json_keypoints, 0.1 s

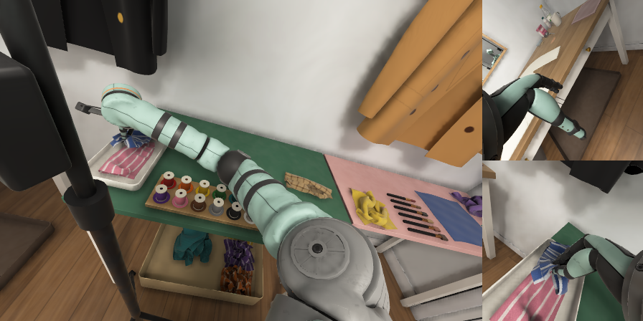R 718 -318 94, 24 13 -96, 59 -81 4, 0, tips 12 30 105, 18 40 105, 5 40 105. L 666 221 168, 0 0 -100, -99 -16 0, 81, tips 13 10 103, 18 -89 104, 3 -89 105. Base. Head -55 30. Camera 214 -74 498, 31 -71 -63, -78 -57 26
{"right": {"points": [689.5, -333.7, 209.4, 711.8, -310.3, 93.4, 723.6, -326.5, 94.1], "thumb": [11.7, 30.1, 105.1], "index": [18.2, 39.8, 104.7], "middle": [4.8, 40.2, 104.8]}, "left": {"points": [666.7, 221.1, 287.8, 616.8, 212.6, 167.9, 716.1, 228.9, 167.6], "thumb": [12.7, 10.3, 103.3], "index": [17.8, -89.0, 104.3], "middle": [3.4, -89.5, 105.3]}, "base": [0.0, 0.0, 0.000], "head": [-0.961, 0.522]}

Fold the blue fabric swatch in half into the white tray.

{"right": {"points": [685.4, -319.7, 198.0, 703.8, -298.0, 81.0, 715.6, -314.1, 81.6], "thumb": [16.1, 60.4, 90.5], "index": [15.5, 23.1, 95.4], "middle": [4.1, 32.3, 99.6]}, "left": {"points": [666.6, 220.8, 287.8, 616.8, 212.4, 167.9, 716.1, 228.7, 167.7]}}
